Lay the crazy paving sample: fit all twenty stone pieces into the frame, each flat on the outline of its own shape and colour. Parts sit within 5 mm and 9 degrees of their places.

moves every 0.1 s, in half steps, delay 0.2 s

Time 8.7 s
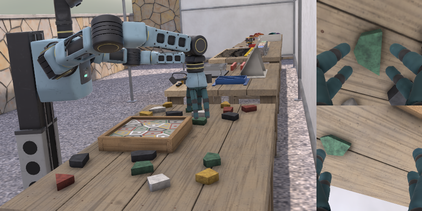C512 R530573578500600500491500600112t519434631i519566631m481566631r481434631e463502543 L542599743500600500504500400056t519537631i519464631m481464631r481535631e466538749

R497500490500492500500t500512500i500488500m500488500r500512500 L497510499t500495500i500505500m500505500r500495500
R497504478500476500500 L496534499500498500500i500505500m500505500r500495500
R497508463500456500500t500511500i500489500m500489500r500511500 L496544499t500495500i500505500m500505500
R497510457500438500500t500510499i500490499m500490499r500510499 L496536499t500495500i500505500m500505500r500495500
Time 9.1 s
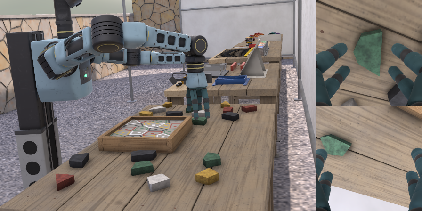C512 R530573577500600500486500599099t519443632i519558632m481558632r481442632e463503542 L542601743500600500505500400053t519535631i519465631m481465631r481535631e466538749

R497510453500426500500t500511500i500490500m500490500r500510500 Lt500495500i500505500m500505500r500495500
R495510453500420500500t500510500i500489500m500489500r500511500 L497506499t500495500i500505500m500505500r500495500
R495510453500418500500t500503500i500495500m500495500r500505500 Lt500495500i500505500m500505500r500495500
R496512455498418501500t500503500i500497500m500497500r500503500 Lt500495500i500505500m500505500r500495500
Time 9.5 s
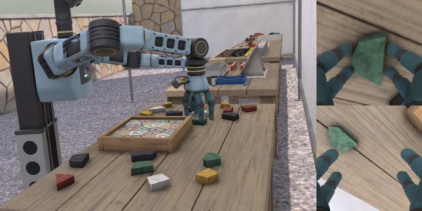C512 R530575570500600500449500586076t519455631i519547631m481547631r481453631e461506538 L542606743500600500505500400042t519529631i519471631m481471631r481530631e466540748

R498512454497416499500t500503500i500497500m500497500r500503500 Lt500495500i500505500m500505500r500494500
R498512454499416498500t500507500i500492500m500492500r500508500 Lt500499500i500506500m500501500r500498500
R498510454500418500500t500501500i500498500m500498500r500502500e493510490 Lt500497499i500505499m500505499r500496499
R496510455500418500500t500499500 Lt500494498i500509497m500510497r500491497
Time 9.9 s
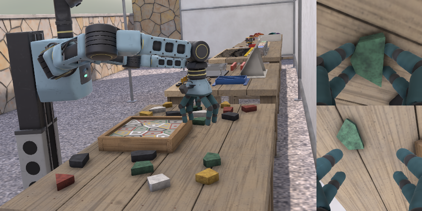C512 R530577562500600500415500552067t519459631i519542631m481542631r481458631e459509535 L542606743500600500505500400036t519526631i519474632m481473632r481526632e466540748

R497510457500418500500 Lt500493498i500510497m500512497r500489497
R496512455500418500500 Lm500511497
R498512454500418500500 L497486499
R496512455497416499500 L497464499
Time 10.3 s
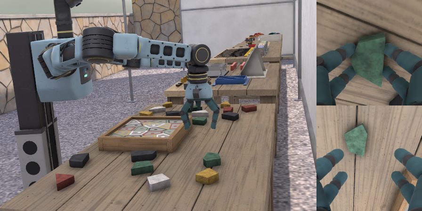C512 R530579554500600501400500507067t519458631i519541631m481541631r481459631e457510533 L542606743500600500505500400034t519525631i519475631m481474631r481526631e466540748

R496512455497416499500 L497436497e501472508
R496512455499418498500 L495412491500502500500
R496512455500418500500 L490406482500514500500
R496514455500418500500 L488418470500534500500
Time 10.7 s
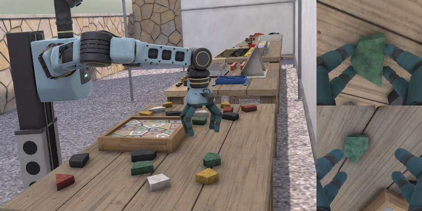C512 R530581547500600500408500460067t519458631i519542631m481542631r481458631e455513531 L542598742500600500505500400034t519525631i519475631m481474631r481526631e465537750

R496514455500416500500 L487438458500556500500
R496514455500416500500e499508498 L484456449500572500500
R499514456500418500500e503506501 L480470439499580503500
R499514456499418498500 L479482435499582503500
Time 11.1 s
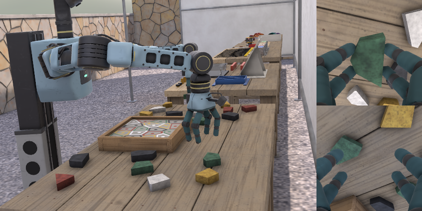C512 R530584539500600500437500422067t519458631i519542631m481542631r481458631e454515530 L540586736501600500479501402034t519525631i519475631m481474631r481526631e464533751

R497516457499418498500 L478490431499582503500
R497516457499418498500 L478496431500582500500
R497518457500418500500 L478498431500582500500
R497518459500416500500 L478498431498584501500e510498491
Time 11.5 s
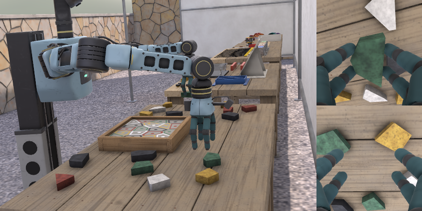C512 R530586532500600500480500402067t519458631i519542631m481542631r481458631e454517529 L537584725500600500436500423034t519525631i519475631m481474631r481526631e465533751

R498520461500416500500 L479498433498584501500
R498520461499416498500 L479498433498582501500
R496524461497418499500 L479498433500582500500
R495528466497422499500 L478498431500582500500
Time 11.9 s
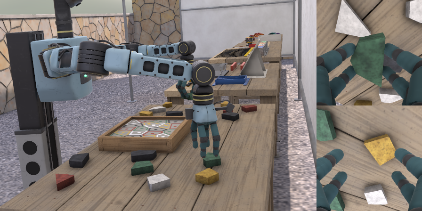C512 R530590525500600501528501404067t519458631i519542631m481542631r481458631e454519529 L534584714500600500407500463034t519525631i519475631m481474631r481526631e466533750

R496534474500436500500 L478498431500582500500
R496542482500458500500 L479498433499582503500
R497538490500478500500 L479498433499582503500
R497524497 L479498433499584503500e520498477
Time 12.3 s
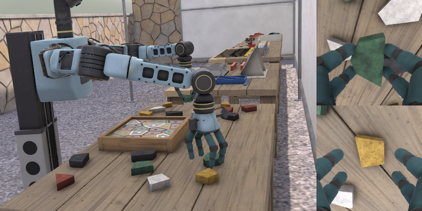C512 R529596520500600500563501422067t519458631i519542631m481542631r481458631e455523530 L530584702500600500400500510034t519525631i519475631m481474631r481526631e468534747

R498510501 L478498431500584500500e523494474
L479498433500582500500
L479496433500582500500
L477498434498582501500
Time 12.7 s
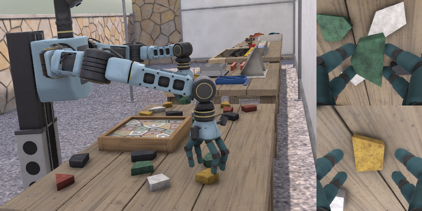C512 R529599519499600500566500425067t519458631i519542631m481542631r481458631e456524530 L527584690500600501417500556034t519525631i519475631m481474631r481526631e472533743

L479498433498582501500
L479498433498582501500
L479498433500582500500
L479498433500584500500
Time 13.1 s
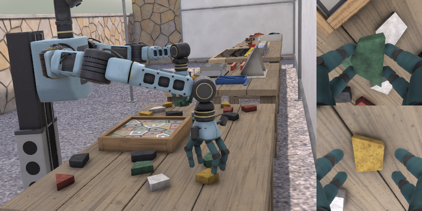C512 R530599519500600500566500424067t519458631i519542631m481542631r481458631e456524530 L524584679500600500452500588034t519525631i519475631m481474631r481526631e475534738

L478498431500584500500
L479498433498582501500e522496457
L479498433498582501500e520496458
L477498434498582501500e521496453
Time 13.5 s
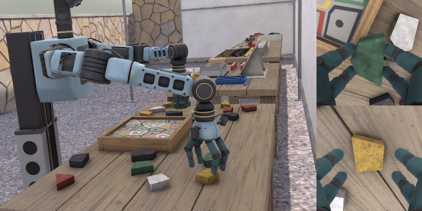C512 R530599519500600500565500424067t519458631i519542631m481542631r481458631e456524530 L520584667500600500499500600034t519525631i519475631m481474631r481526631e479534731

L477498434500584500500e520496452
L477498434500582500500e520494450
L479498433500582500500
L479498433498582501500
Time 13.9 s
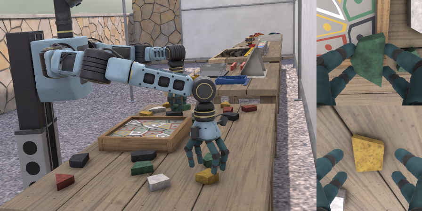C512 R530599519500600500565500424067t519458631i519542631m481542631r481458631e456524530 L517584656500600500546500589034t519525631i519475631m481474631r481526631e482533724

L479498435498584501500
L479500435498584501500
L479498433499584498500
L479500433499582498500
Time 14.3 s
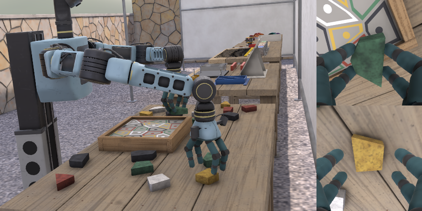C512 R530599519500600500565500424067t519458631i519542631m481542631r481458631e456524530 L514584644499600500582501557034t519525631i519475631m481474631r481526631e484533715

L477498434499582498500
L477500434498582501500
L477500434498582501500
L479500435498580501500e501490439
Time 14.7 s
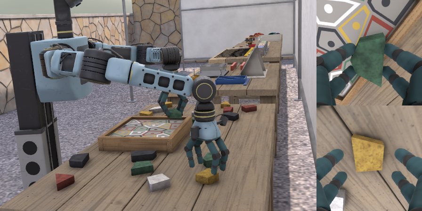C512 R530599519500600500565500424067t519458631i519542631m481542631r481458631e456524530 L510585633500600500599500513034t519525631i519475631m481474631r481526631e486533705

L480502439499566498500
L483506447499544498500
L485508461499522498500
L491506478
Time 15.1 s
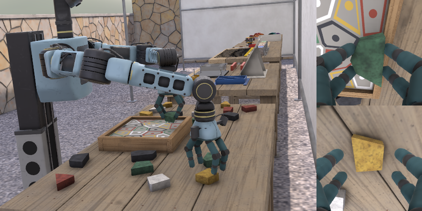C512 R530599519500600500565500424067t519458631i519542631m481542631r481458631e456524530 L507585622500600500596500473034t519525631i519475631m481474631r481526631e486532696

hold
hold
hold
L497498503
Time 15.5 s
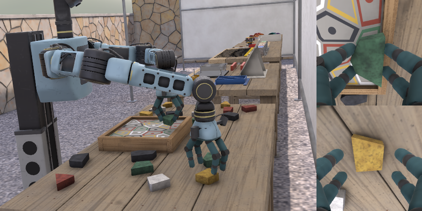C512 R530599519500600500565500424067t519458631i519542631m481542631r481458631e456524530 L506586619500600500595500469034t519525631i519475631m481474631r481526631e485532693

hold
hold
R497496503
R496496506
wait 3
R499520503t500505500i500496500m500496500r500504500 L499508503500502500500
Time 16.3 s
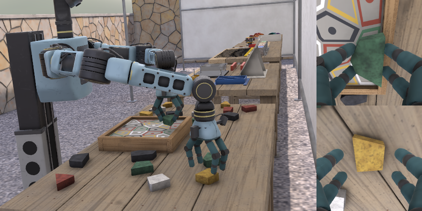C512 R529599520500600500565500424067t519458631i519542631m481542631r481458631e456524530 L506586619500600500595500470034t519525631i519475631m481474631r481526631e485532693

R499540503 L501520502501504502500t500495499i500508498m500508498r500492498
R499542503i500496500m500496500r500504500 L501530502t500496499i500507498m500507498r500493498
R499528503t500505500i500495500m500495500r500505500 L501534502i500506498
Rt500505500i500495500m500495500r500505500 L497532503m500506499r500494499
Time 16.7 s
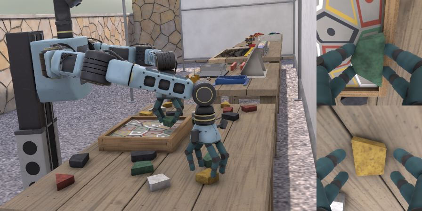C512 R530604520499600500565501424060t519463631i519539631m481539631r481461631e457526531 L507589619499600500595501468034t519525631i519475631m481474631r481526631e485533692

R497500503499498498500t500505500i500495500m500495500r500505500 L497526503t500497500i500506499
Rt500505500i500495500m500495500r500505500 L497516503
Rt500505500i500495500m500495500r500505500 Li500505499m500506499r500494499
Rt500505500i500495500m500495500r500505500
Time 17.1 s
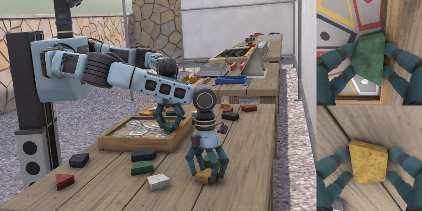C512 R530606520500600500566500425049t519468631i519533631m481534631r481467631e457527531 L507594619499600500595501468035t519526631i519475631m481474631r481526631e485536692

Rt500501500i500498500m500494500r500506500
Ri500500499m500498500r500506500 Lm500505499
Rt500502499i500497499m500498499r500502499 Lt500497499
Rt500505499i500493499m500494499r500505499 Lr500495499
hold
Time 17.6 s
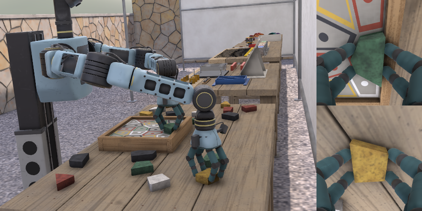C512 R530606520500600500566500425046t519470631i519532631m481531632r481471632e457527531 L507595619499600500595501468035t519525631i519474631m481474631r481526631e485536692

Rm500493499r500505499 L497498505
Rm500494499
hold
hold
hold
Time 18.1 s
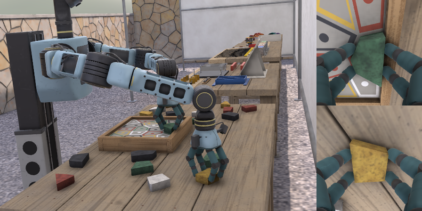C512 R530606520500600500566500425045t519471631i519531631m481530631r481471631e457527531 L507595619499600500595501468035t519526631i519474631m481474631r481526631e485536693

R496476501t500507499i500490498m500490498r500509498 L499496503t500498500i500502500m500503500r500497500
R497450503i500489498m500489498r500510498 L499490503t500499500i500499500m500499500r500499500
R494418508500502500500e489462491 L499468504t500502500i500498500m500498500r500502500e501494497
R489400518500506500500r500510498 L495448512t500505500i500496500m500496500r500504500e505474509
R477402539500524500500i500489498 L489450545499494498500t500511500i500490500m500490500r500511500
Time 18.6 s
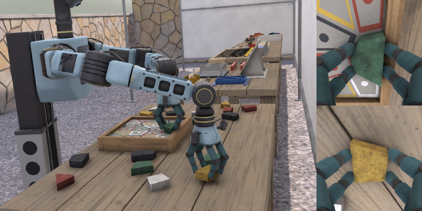C512 R530599520500600500566500425044t519471631i519531631m481529631r481472631e455524530 L507593619499600500595501468037t519526631i519473631m481472631r481527632e485536693

R466418559500544500500 L483466585499486498500t500518500i500483500m500483500r500518500
R458446579501564502500 L479484618500474500500r500515500
R452468593501574502500 L478492633500466500500t500509500
R450486598501580502500 L474498636501460502500r500504499
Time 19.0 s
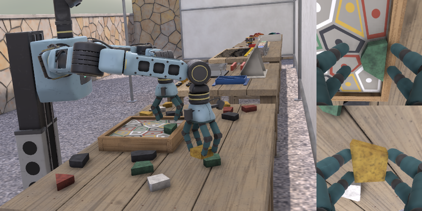C512 R526586528501600500549499413044t519471631i519531631m481529631r481472631e449517526 L505587630500600500597499474066t519542631i519460632m481459632r481541632e486533705

R448494599500582500500 L473500637501458502500
R446498599500582500500 L470500636501456502500
R446498599502582499500e488492495 L470500636503456501500e445496625
R446498601503582501500e496490499 L468500636503456501500e437492617
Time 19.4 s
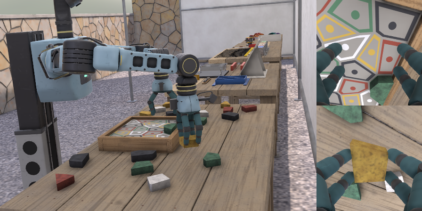C512 R517584544500600499505499400044t519471631i519531631m481529631r481472631e444516523 L501586653500600499600500498073t519545631i519456631m481455631r481545631e481534727

R448498599503582501500e501490502 L466502637503456501500e425490614
R446498599503582501500e508492506 L466502637501456502500e413488610
R448498599501582502500 L464502636501458502500
R448498599501582502500 L464504636501458502500
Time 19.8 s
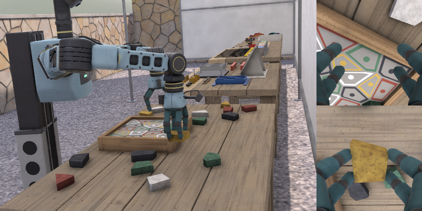C512 R509584560500600500459500409044t519471631i519531631m481529631r481472631e443515523 L496586675501600499597499523073t519545631i519456631m481455631r481545631e469532747

R448500599501582502500 L461506634501456502500
R448500599502582499500 L461508634501456502500
R448500599502582499500 L461508632503456501500
R447500597502582499500e539482530 L459512633503456501500
